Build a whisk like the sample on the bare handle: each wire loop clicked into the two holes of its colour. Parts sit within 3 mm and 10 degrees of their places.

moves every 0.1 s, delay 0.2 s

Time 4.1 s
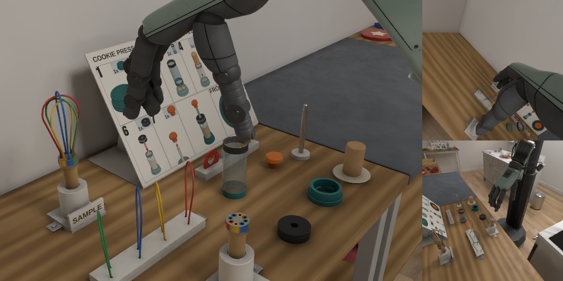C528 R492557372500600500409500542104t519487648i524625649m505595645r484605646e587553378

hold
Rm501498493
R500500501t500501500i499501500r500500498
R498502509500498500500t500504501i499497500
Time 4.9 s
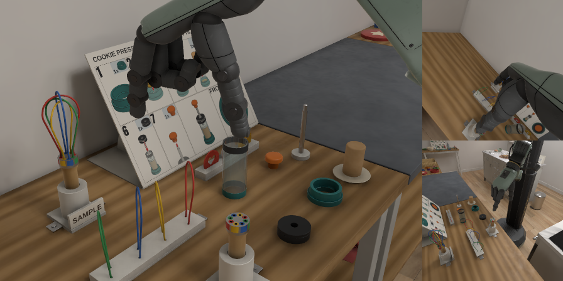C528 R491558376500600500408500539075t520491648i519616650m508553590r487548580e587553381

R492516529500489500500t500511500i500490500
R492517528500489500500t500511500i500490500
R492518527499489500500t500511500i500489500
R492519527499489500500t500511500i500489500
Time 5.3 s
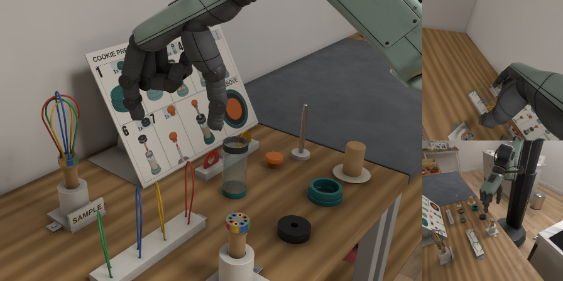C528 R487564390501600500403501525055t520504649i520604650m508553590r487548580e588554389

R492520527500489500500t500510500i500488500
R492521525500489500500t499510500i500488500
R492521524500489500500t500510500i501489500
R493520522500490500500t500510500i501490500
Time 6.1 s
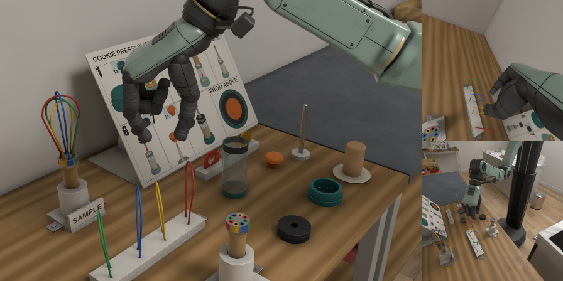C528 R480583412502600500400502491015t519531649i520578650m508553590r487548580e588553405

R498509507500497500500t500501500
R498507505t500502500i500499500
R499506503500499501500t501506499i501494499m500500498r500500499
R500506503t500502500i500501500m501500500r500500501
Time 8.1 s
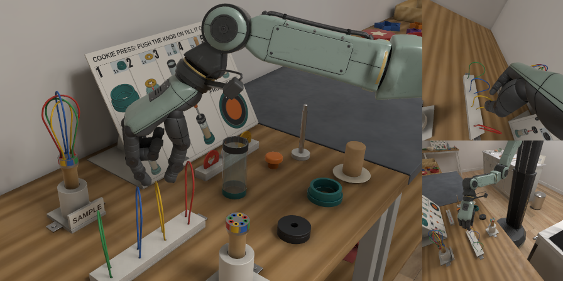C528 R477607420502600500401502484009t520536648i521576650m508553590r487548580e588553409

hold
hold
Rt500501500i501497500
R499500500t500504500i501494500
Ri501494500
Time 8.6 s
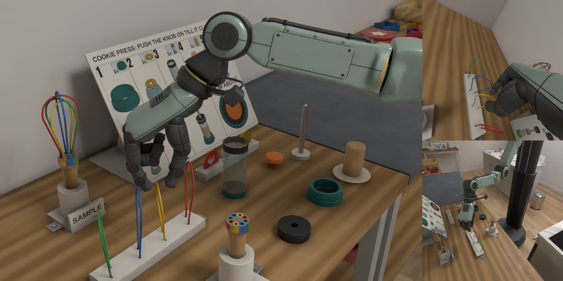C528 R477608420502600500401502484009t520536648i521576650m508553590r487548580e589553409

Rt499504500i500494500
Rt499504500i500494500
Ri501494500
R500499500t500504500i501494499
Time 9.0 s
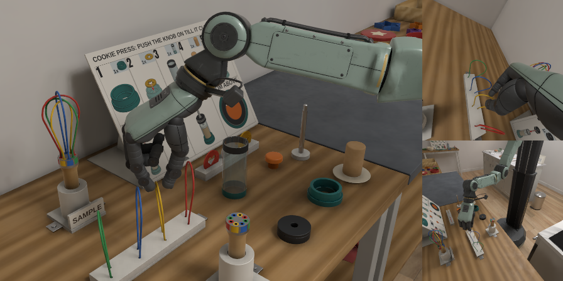C528 R477609420502600500401502484000t519541648i522568651m508553590r487548580e588553409

R500497500t500504500
R500495500t500504500
R500494500t500502499i500497499
R500493500t501505498i501493498m500500498r500500498
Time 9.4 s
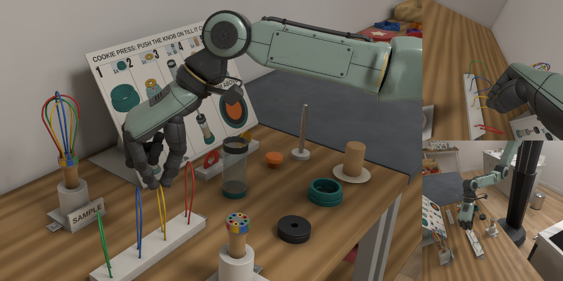C528 R477608420502600500401502484000t519544649i522564650m508553590r487548580e588553409

R500491500t502508497i502489496m500499496r500500496
R501486499500501500500
R502480498500503500500t501509497m500500496r500500496
R508470493500507500500m500500496r500500497
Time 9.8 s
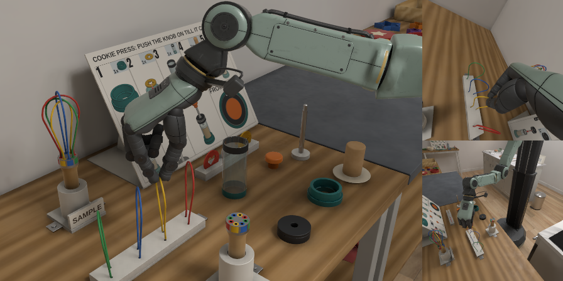C528 R477603420502600500401502485000t519545648i523562650m508552586r487548577e588553409

R515463489500512500500m500500496r500500497
R520463485500516500500i501491497m500500496r500500497
R522466482500517500500
R524469480501517499500m500500496r500501497
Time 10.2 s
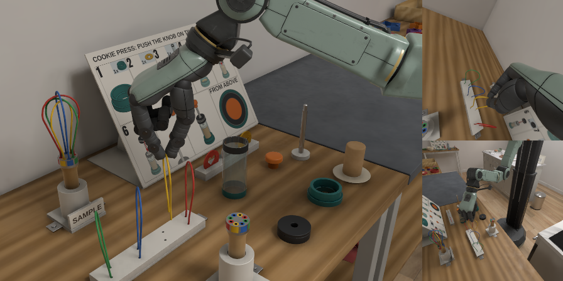C528 R481590417501600500400501498000t519545648i523562650m508552582r487548573e591556406

R525473479500517499500
R528476477500517500500m500500497r500501497
R531479476500517500500m500501498r500501498
R532486475500515499500
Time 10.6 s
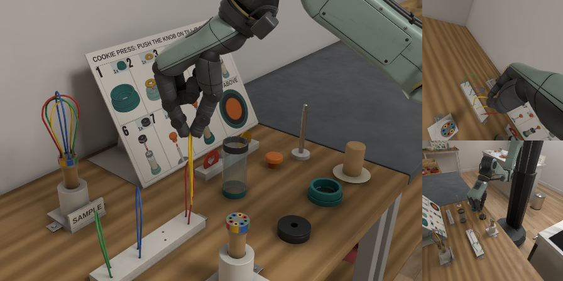C528 R492577408500600500403500525000t519545648i522562650m508552578r487549570e597561399

R531494475500512499500m500502499r500502499
R524501481500507499500
R515506488
R506505495
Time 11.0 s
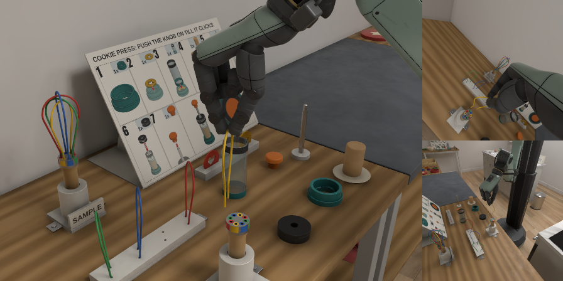C528 R506571397499600500410499544000t519545648i522562650m508554576r487551568e604565391

R501502499
hold
hold
R501502499500503500500
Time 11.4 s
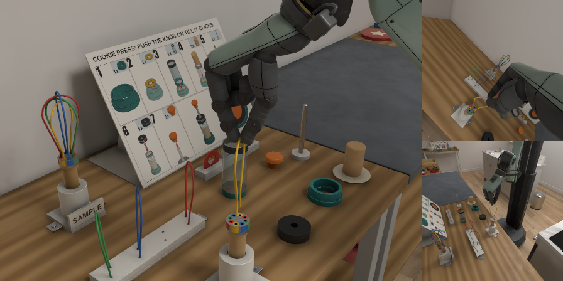C528 R508573395500600500411500545000t519545648i522562650m508554576r487552568e607567390

R502505500500505501500
R501506500
R500506500
R500506500500501500500
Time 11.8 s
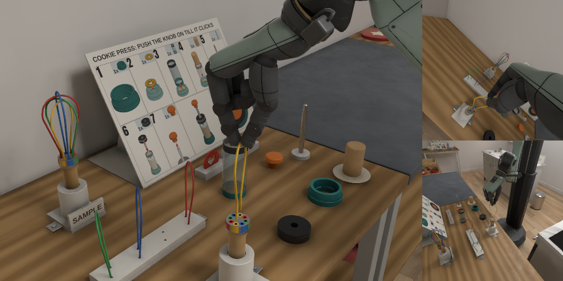C528 R509575395499600500413499549000t519545648i522562650m508554576r487552568e608567389

R500506500
R500506500
R501506500
R501506500
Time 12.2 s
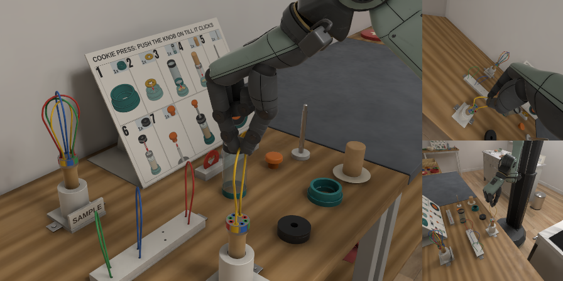C528 R509577395499600500413499549000t519545648i522562650m508554576r487552568e609568389

R500505500
hold
Rt503509498
R500500500
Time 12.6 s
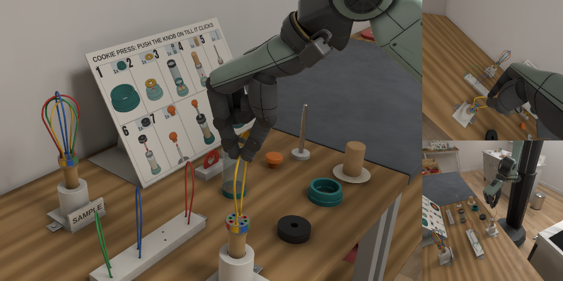C528 R509579395499600500413499549000t519545648i522562650m508554576r487552568e611568389

hold
Rt501507498i501493498
Rt500502499i500498499
Rt500499500i500500499
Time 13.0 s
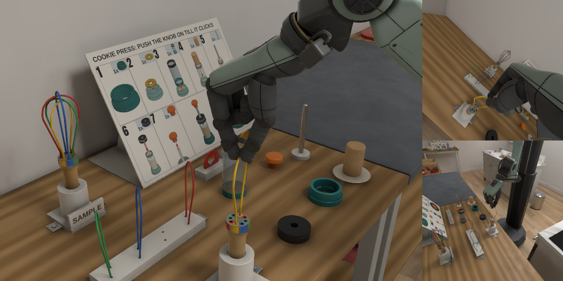C528 R509579395499600500413499549000t519545649i522562650m508554576r487552568e611568389

Ri500501500
Rt500499500i500501500
Ri500501500
Rt500497500i500503500
Rt500493500i499509500m500498503r500499503
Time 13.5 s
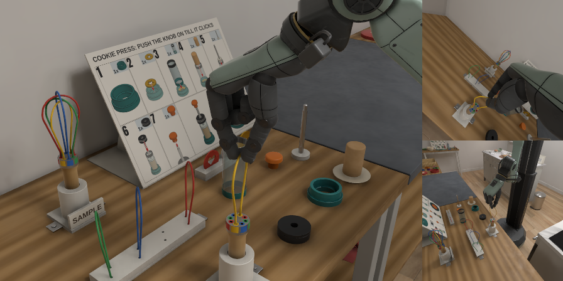C528 R509579395499600500413499549000t519543649i522564650m508555576r487552568e611568389

Rt500490500i498512500m500499504r500498507
Rt501489500i498514500m500498509r500497508
Rt500488500i498513500m500500505r500498508
Rt500488500i498512500
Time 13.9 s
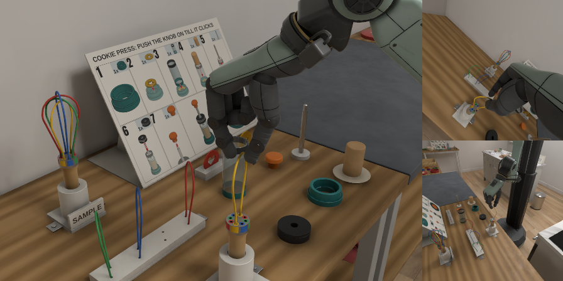C528 R509579395499600500413499549008t519535649i521573650m508553579r487550572e611568389

Rt500488500i499512500m500500503r500500503
Rt500488500i499512500m500500503
Rt500488500i500512500r500500501
Rt500491500i500509500m500500503
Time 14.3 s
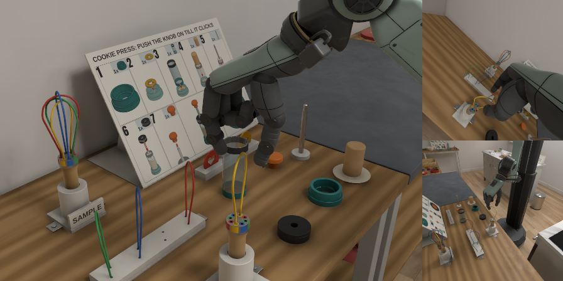C528 R509579395499600500413499549027t519523649i519587650m508553584r487548579e611568389

Rt500495500m500500503
Rt500499500
Rt500501500i500501500
hold
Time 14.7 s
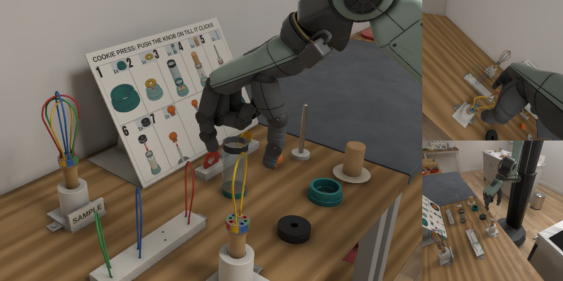C528 R509579395499600500413499549046t519511649i519599650m508553589r487548579e611568389

R500501500501500501500
R503505495502500503500
R505510490503500506500
R506515489504500507500
R506517490504500507500
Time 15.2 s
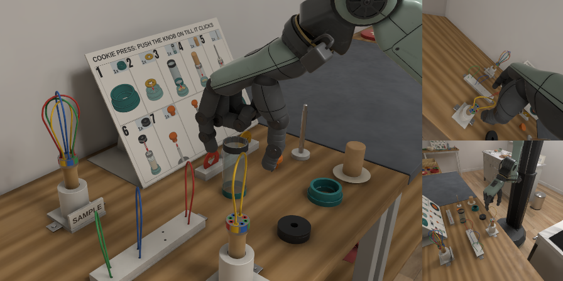C528 R509580394497600501413497549045t519512649i519600650m508553589r487548579e613569389

R503516494
R501514498501500501500
R500514500
R500515500
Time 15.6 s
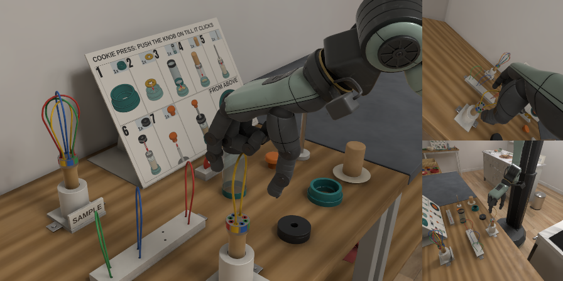C528 R511587390488599506414486549045t519512649i519600650m508553589r487548579e622572388

R501519500
R501522500
R500522500
R501519500m500500505
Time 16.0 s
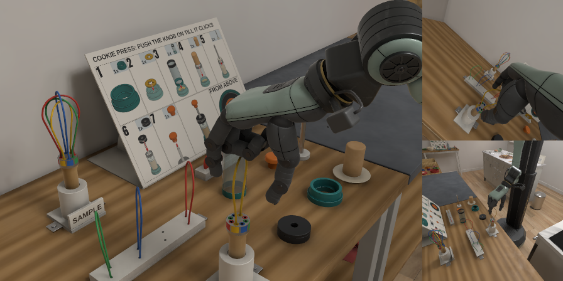C528 R511589390485599508414483549045t519512649i519600650m508553585r487548579e624573388

R501506500
R501493500m499500506
R499491500m499499505
Rm500499502
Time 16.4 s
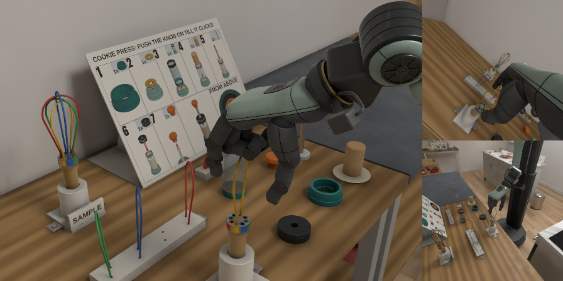C528 R511588390487599508414485549045t519512649i519600650m508553589r487548579e623573388

Rm500499500
Rm501500498
Rm500500498
R499497500t500503500i500498500
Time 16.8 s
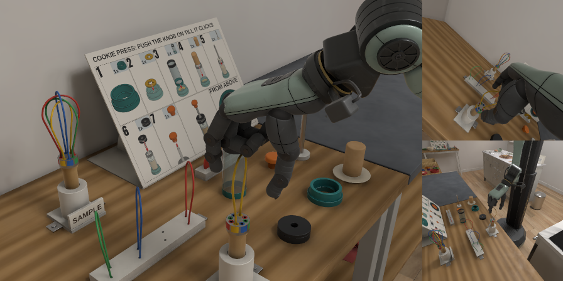C528 R511586390488599507414486549045t519512649i519600650m508552591r487548579e622572388

R497486500500498499500t500506500i500495500
R494474501500495499500t500509500i500491500
R485469502500492498500t500511500i500489500
R473472504501490497500t500511500i500489500
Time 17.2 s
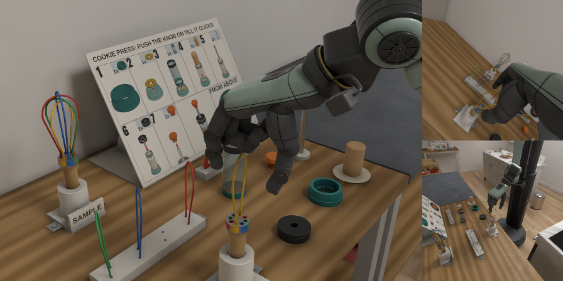C528 R510582390488599507413487547039t519516649i519596650m508552590r487548579e618571388

R460486506501488496500t501510500i501489500
R452500506501486496500t500509500i501489500
R450512506501485496500t500509500i500494500
R453520506501484497500t500503500i500494500
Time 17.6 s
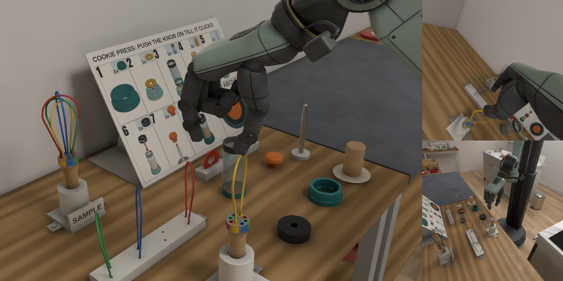C528 R496573392493600506405491531020t519528649i520584650m508552589r487548580e601563389

R459524506500485497500t500504500
R464525505500487497500i501496499
R468526504500488498500t500499500i500499500
R472526503500490499500t500501500
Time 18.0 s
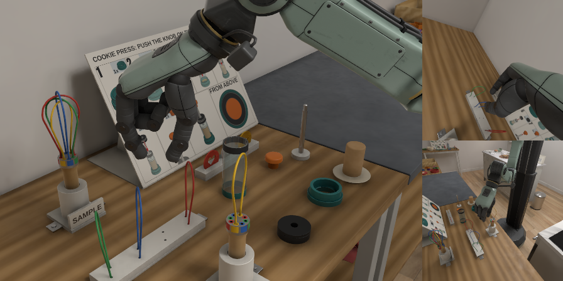C528 R477582395499600506400498509011t519534649i521577650m508552589r487548580e587553393

R475526503501491499500t500501500
R478525502501491499500
R481525502500492500500
R485525502500494500500
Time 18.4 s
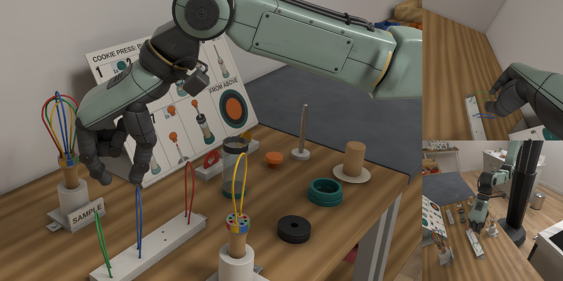C528 R466592396502600507400502494010t519535649i521576650m508552589r487548580e580547395

R490522502500497500500
R493518501
R496516500500499501500
R498513499
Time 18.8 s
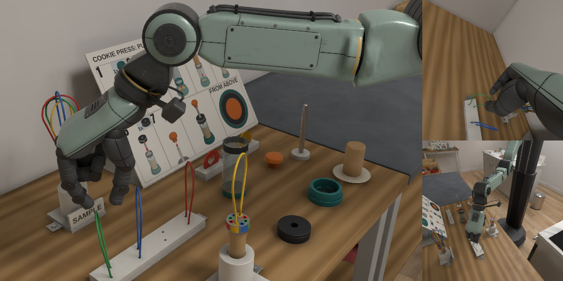C528 R459602397503600508401504485009t520536649i521576650m508552589r487548580e572538397

R499507500
hold
hold
hold
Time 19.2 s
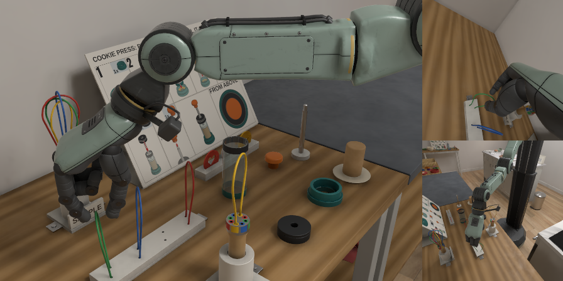C528 R457607397502600508401503484009t520536649i521576650m508552589r487548580e570535397

Rt500503500i500497500
Rt500506500i501494500
Ri501494500
Rt500505500i501494500
Rt500505500i501494500
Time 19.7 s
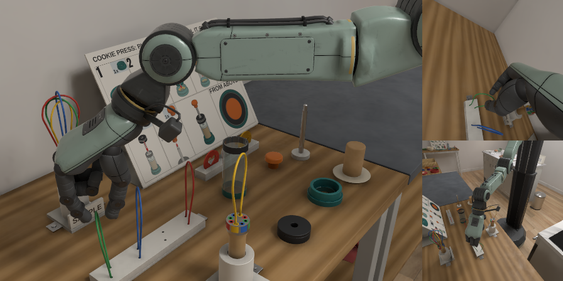C528 R457607397502600508401503484004t520540649i521573651m508552589r487548580e570535397

Rt500505500i501494500
Rt500505500i501494500
Rt500505500
Rt500503499i500496499
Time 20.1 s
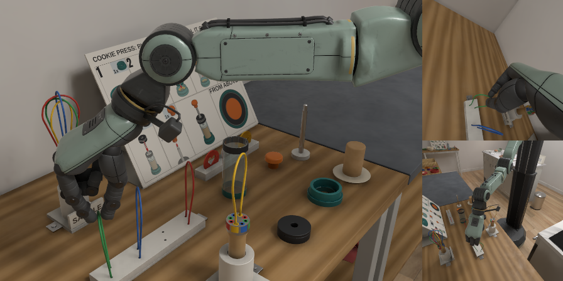C528 R457607397502600508401503484000t520545649i522567651m508552589r487548580e570535397

Rt501506497i501493497m500500498r500500498
Rt501510496i501489496m500500496r500500496
hold
Rt501510497m500500496r500500496
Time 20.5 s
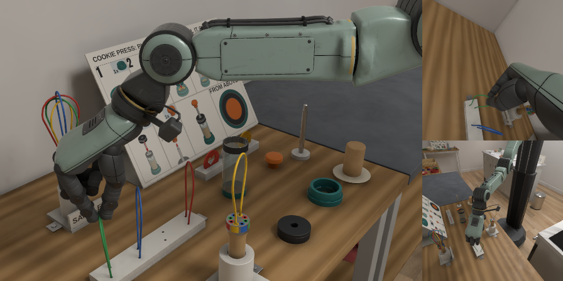C528 R457607397502600508401503484000t520546649i522564651m508552588r487548579e570535397

Ri502490496m500500496r500500497
Rr500500497
R500498500m500500496r500500497
R500497500
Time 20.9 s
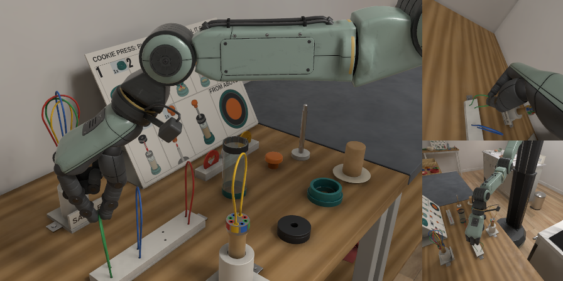C528 R457607397502600508401503484000t519547648i522564650m508552584r487548574e570535397

R500495500m501500496r500501497
R500492500
R500491500m500500497r500501497
R500489500
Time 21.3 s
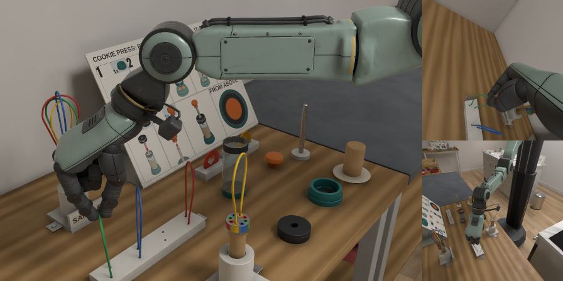C528 R457606397502600508401503484000t519547648i523564650m508553579r487549570e570536397

R500483500500499500500m500501498r499501498
R501475500500497500500
R505465499501493502500t502510497m500501499r500502499
R509458499501489503500
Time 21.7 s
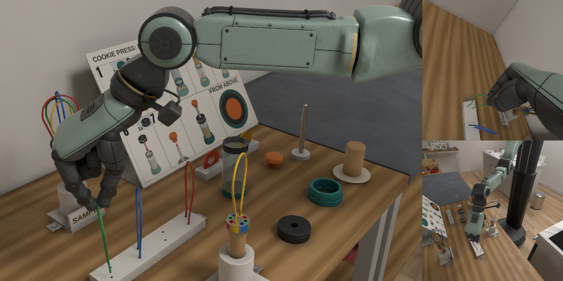C528 R457601397502600508401503484000t519547648i523564650m508553577r487550568e571537397

R515457499501486503500
R519456499501485504500
R524460499502484504500
R527462499502483504500
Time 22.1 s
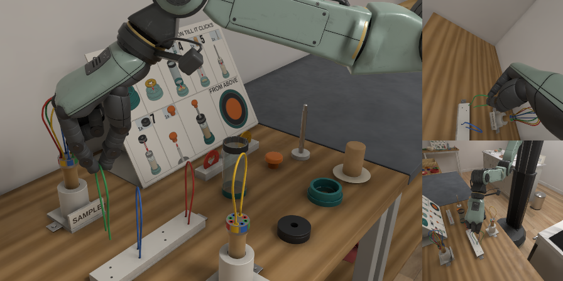C528 R461583397496599510405499469000t519547648i523564650m508554576r487552567e575541399

R530465499501483504500
R532468500501483504500
R534471499501483504500
R537473499502483504500
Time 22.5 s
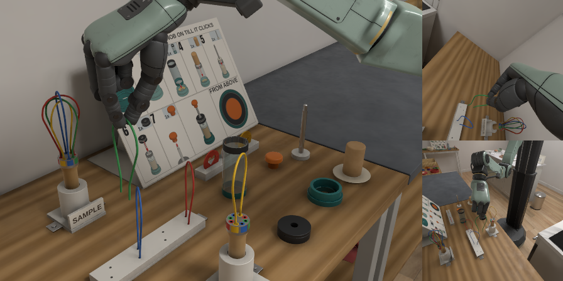C528 R474564396483598510418492444000t519547648i523564650m508554576r487552567e582549402

R540476499502483504500
R543478498501483503500
R546482499501483503500
R548485499501484503500
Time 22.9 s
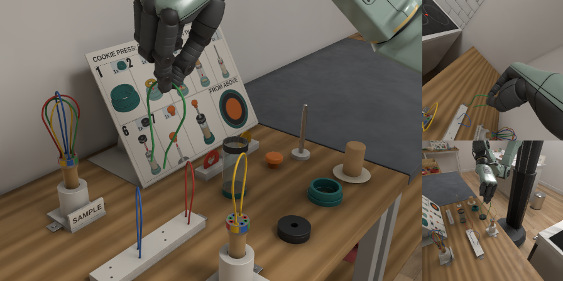C528 R490552395473596508436488424000t519547648i523564650m508554576r487552567e588554405

R548491498501487502500
R544496498501490501500
R533499498500494500500
R522501499
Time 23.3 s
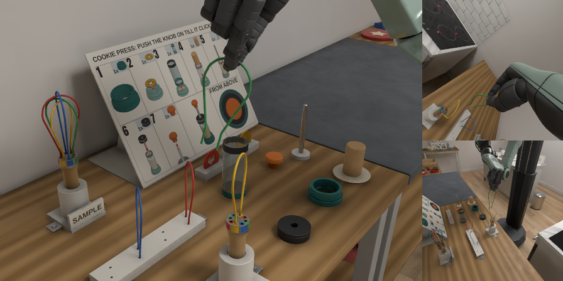C528 R509546394467594504453487413000t519547648i523564650m508554576r487552567e594558407

R511502500
hold
hold
hold
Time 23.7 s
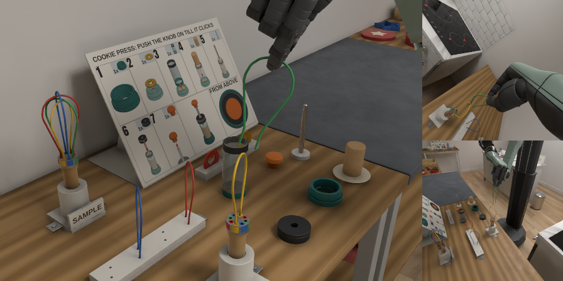C528 R519546394466594502457487411000t519547648i523564650m508554576r487552567e600561407

R496504500500501499500
R492509501501502498500
R490512501501502497500
R490515501500501496500
